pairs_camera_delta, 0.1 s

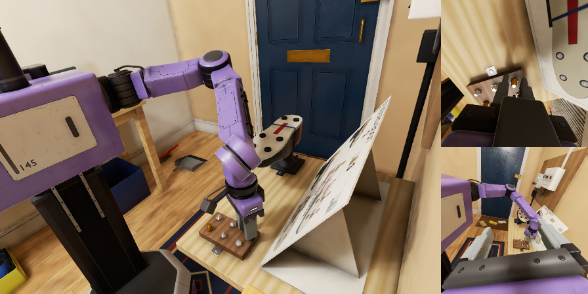R -341 -3 340, 68 -32 66, 65 -15 -75, 94. L 65 199 597, 14 85 50, 38 42 -82, 26. Camera 1293, -14 -85 -50

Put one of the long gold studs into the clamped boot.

R: position x=+0 y=+0 z=+0 | L: position x=+0 y=+3 z=+1 rotation rx=-0.1 ry=+0.0 rz=+0.0
